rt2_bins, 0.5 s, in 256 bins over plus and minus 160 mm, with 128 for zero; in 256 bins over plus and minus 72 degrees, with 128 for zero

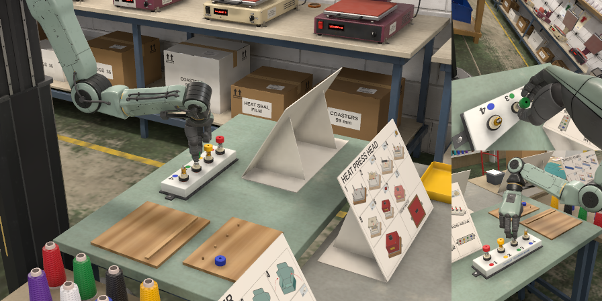R 463 195 101, 0 1 -100, -57 82 0, 30, tips 19 31 148, 31 80 150, 8 81 150, -14 49 79. Base. Camera 1587 -1248 988, -52 74 -43, 82 57 -2

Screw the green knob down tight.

0 128 129 128 128 128 126 212 128 132 128 128 124 127 128 125 128 128 128 128 128 128 128
